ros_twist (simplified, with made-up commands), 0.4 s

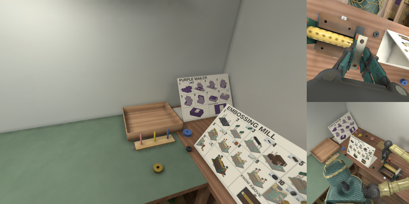R 472 -372 194, -13 12 -98, 65 76 1, 22. Base. Camera 126 48 597, 74 48 -47, 55 -84 0

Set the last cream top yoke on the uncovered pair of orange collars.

twist: {linear: {x: -0.002, y: -0.017, z: -0.013}, angular: {x: 0.00, y: 0.00, z: 0.00}}
gripper: {position: 0.010}
cmd_vel: {linear: {x: 0.000, y: 0.000}, angular: {z: 0.000}}
